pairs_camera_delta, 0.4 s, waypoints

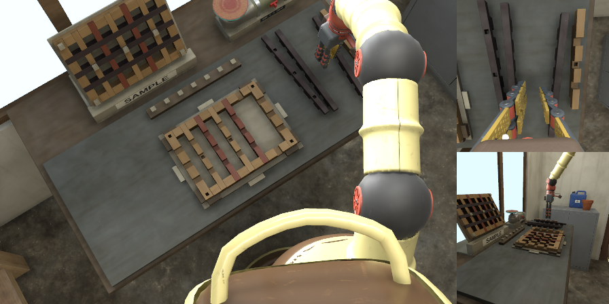R 278 -269 1509, 0 28 96, 84 -52 15, 25. Camera 1479, -1 -28 -96

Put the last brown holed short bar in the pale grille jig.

position x=+73 y=-59 z=+34 rotation rx=+0.1 ry=+0.5 rz=-0.1
